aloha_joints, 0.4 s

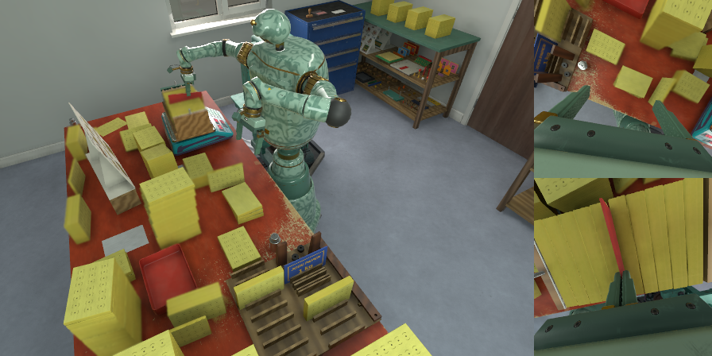R joints 136 108 -124 123 117 -116 69, 311 -492 289, 13 -3 -99, -23 -97 0, 2. L joints 123 60 -100 126 131 -106 100, 407 246 412, 24 0 -97, 1 -100 0, 110. Torso joints 386. Base. Camera 927 1101 1156, -42 -60 -68, -80 60 -4
[2.141, 1.042, -1.737, 2.201, 2.280, -1.858, 1.751, 1.00, 2.367, 1.891, -2.160, 2.151, 2.051, -2.018, 1.210, 0.02, 0.386, 0.000, 0.000, 0.000]

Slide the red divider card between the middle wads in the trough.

[2.140, 1.043, -1.738, 2.205, 2.278, -1.857, 1.752, 1.00, 2.211, 1.700, -2.153, 1.977, 2.136, -1.929, 1.159, 0.00, 0.386, 0.000, 0.000, 0.000]
